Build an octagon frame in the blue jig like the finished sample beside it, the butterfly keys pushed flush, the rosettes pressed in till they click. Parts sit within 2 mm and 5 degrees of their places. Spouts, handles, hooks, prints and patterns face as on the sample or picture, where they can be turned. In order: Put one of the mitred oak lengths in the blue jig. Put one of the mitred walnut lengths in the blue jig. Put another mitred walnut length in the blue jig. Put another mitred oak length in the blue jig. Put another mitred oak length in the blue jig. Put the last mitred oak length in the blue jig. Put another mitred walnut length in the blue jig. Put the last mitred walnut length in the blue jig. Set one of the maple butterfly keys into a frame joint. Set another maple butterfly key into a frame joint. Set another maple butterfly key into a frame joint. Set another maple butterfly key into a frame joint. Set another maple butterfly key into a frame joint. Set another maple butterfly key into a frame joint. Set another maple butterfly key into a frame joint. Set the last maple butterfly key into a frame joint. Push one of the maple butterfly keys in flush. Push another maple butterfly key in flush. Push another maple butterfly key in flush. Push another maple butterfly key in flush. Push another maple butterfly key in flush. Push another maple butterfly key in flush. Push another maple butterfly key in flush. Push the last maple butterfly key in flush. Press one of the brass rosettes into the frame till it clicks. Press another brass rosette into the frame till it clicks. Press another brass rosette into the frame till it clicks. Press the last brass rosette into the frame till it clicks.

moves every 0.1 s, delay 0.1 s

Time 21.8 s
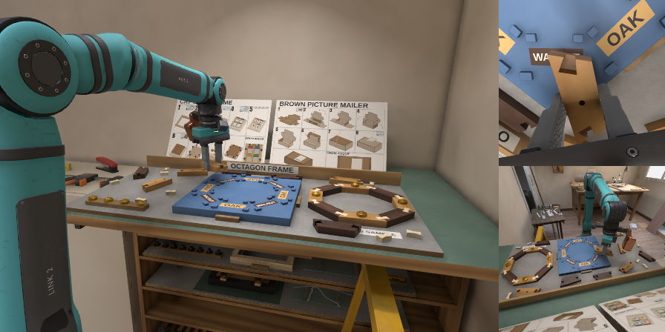C515 R477564490502600503431503428035

R547499499501478499500
R546501499500478499500
R545504499500478499500
R540509500500480499500
R534512500501483499500
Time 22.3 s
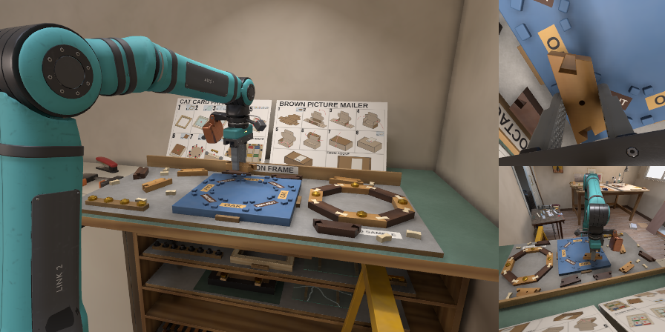C515 R498564490501600504460504409035

R522510499501489500500
R512506499500494500500
R503502499
hold
hold
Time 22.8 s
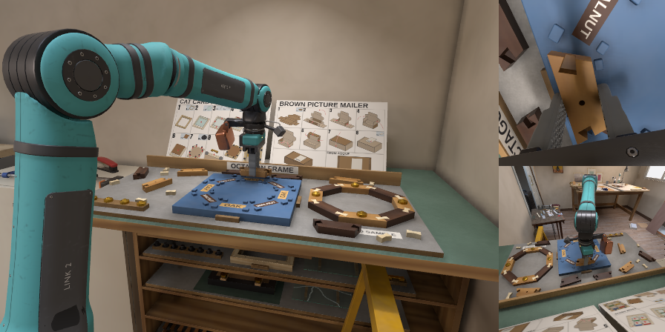C515 R508569491501600505476505403035

hold
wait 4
R498499500
hold
hold
R500498499
